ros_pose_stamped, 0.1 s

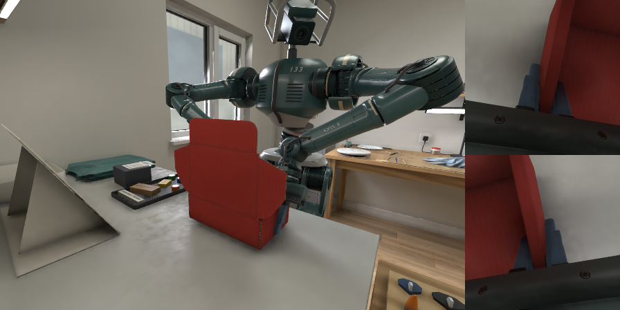R 440 -65 829, 44 1 -90, 1 -100 -1, 9. L 440 165 831, 44 0 -90, 1 -100 0, 9. Base. Camera 894 382 1127, -77 -60 -22, -62 79 2
right_pose: {position: {x: 0.4399, y: -0.0649, z: 0.8287}, orientation: {x: -0.975, y: -0.003, z: -0.223, w: 0.003}}
right_gripper: {position: 0.0088}
left_pose: {position: {x: 0.4396, y: 0.1654, z: 0.8308}, orientation: {x: -0.974, y: -0.005, z: -0.227, w: 0.001}}
left_gripper: {position: 0.0088}
base: {forward: 0.0000, left: 0.0000, turn_left: 0.000}

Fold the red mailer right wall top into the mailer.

right_pose: {position: {x: 0.4399, y: -0.0649, z: 0.8247}, orientation: {x: -0.975, y: -0.003, z: -0.223, w: 0.003}}
right_gripper: {position: 0.0043}
left_pose: {position: {x: 0.4396, y: 0.1654, z: 0.8268}, orientation: {x: -0.974, y: -0.005, z: -0.227, w: 0.001}}
left_gripper: {position: 0.0041}
base: {forward: 0.0001, left: 0.0002, turn_left: 0.000}
